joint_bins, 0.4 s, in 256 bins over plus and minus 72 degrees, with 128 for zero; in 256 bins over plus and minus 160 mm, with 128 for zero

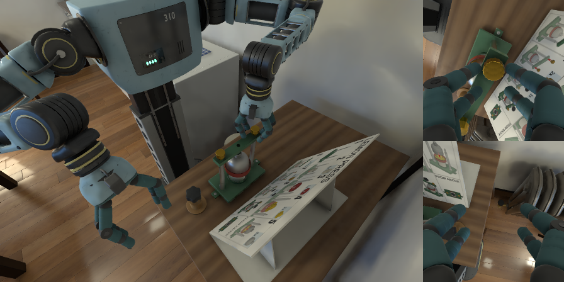R joints 12 76 -9 136 -116 77 -53, 444 -277 260, 49 10 -86, 20 -98 0, 69, tips 19 -43 131, 19 42 131, -19 43 131, -19 -42 131. L joints 83 37 -89 115 -96 89 102, 399 89 203, 0 0 -100, 91 42 0, 31, tips 18 23 131, 19 -24 131, -19 -24 131, -19 24 131. Torso joints 770. Base. Camera 655 -251 620, -56 40 -73, 64 76 -7

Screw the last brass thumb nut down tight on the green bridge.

128 128 128 128 128 128 128 158 128 128 128 128 128 128 128 128 128 128 128 128 128 128 128 129 127 128 130 41 128 126 128 128 131 128 128 131 128 128 124 128 128 128 128 128
